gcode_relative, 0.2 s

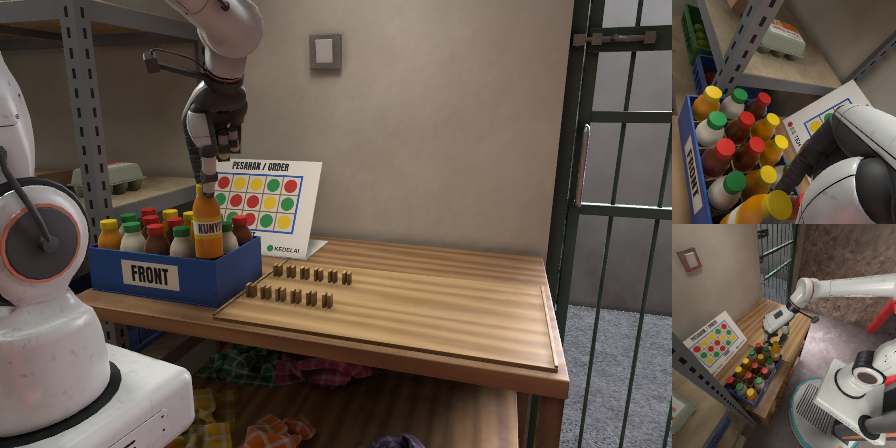R 478 123 227, 0 1 -100, 59 81 1, 12, tips 22 43 176, 22 89 178, 9 64 89, -14 61 79, -31 59 72. Camera -200 -496 379, 86 45 -25, 46 -89 0

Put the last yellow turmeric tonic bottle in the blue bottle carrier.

G91 G1 X-0.1 Y0.0 Z-26.8 A0.0 B0.0 C0.0 S0.0
